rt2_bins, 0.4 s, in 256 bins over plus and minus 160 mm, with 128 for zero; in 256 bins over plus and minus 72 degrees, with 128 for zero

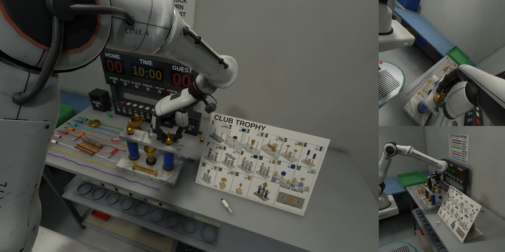R 539 -79 201, 0 0 -100, -16 99 0, 21, tips 21 46 177, 34 90 178, 9 87 179, -14 57 94, -30 55 85. Base. Camera 92 -240 634, 77 16 -62, 26 -96 8

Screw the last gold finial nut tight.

0 128 128 128 128 128 113 249 130 141 123 127 118 126 127 122 125 128 128 125 129 129 125 128 128 128
